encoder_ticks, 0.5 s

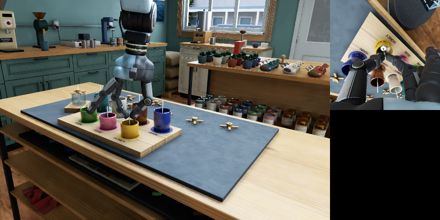R joints 66 46 59 126 128 -45 82, 525 -138 109, -7 8 -99, -60 79 11, 0, tips 0 -12 176, 30 111 168, 0 10 178, -30 111 167. Torso joints 575. Camera -6 -642 365, 77 54 -32, 58 -81 3
2795,2566,2715,3486,3507,1532,2979,0,0,-12,176,30,111,168,0,10,178,-30,111,167,575

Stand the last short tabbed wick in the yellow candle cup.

2790,2569,2708,3487,3500,1538,2984,0,0,-10,175,30,111,168,0,8,178,-30,110,168,575
